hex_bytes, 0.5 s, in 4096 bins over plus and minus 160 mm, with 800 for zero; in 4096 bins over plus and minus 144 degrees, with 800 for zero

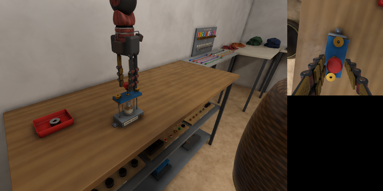R -63 234 517, 0 100 0, -84 -1 54, 43. Camera 409, 1 49 87, 100 -1 0

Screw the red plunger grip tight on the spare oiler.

7FD8017FB8017FF7ECD89
